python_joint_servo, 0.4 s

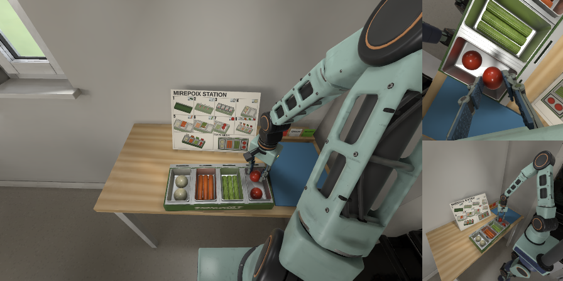R joints 33 28 27 129 -25 29 56, 390 -56 950, -1 1 -100, 68 73 0, 43. Torso joints 444. Base. Camera -1 134 1579, 67 -1 -74, -1 -100 0
arm.servo_j([0.571, 0.482, 0.466, 2.253, -0.436, 0.499, 0.985])
arm.gripper.move(0.043)
torso.move(0.444)
base.move(0.000, 0.000, 0.000)

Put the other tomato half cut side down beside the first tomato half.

arm.servo_j([0.497, 0.562, 0.382, 2.251, -0.502, 0.414, 1.044])
arm.gripper.move(0.040)
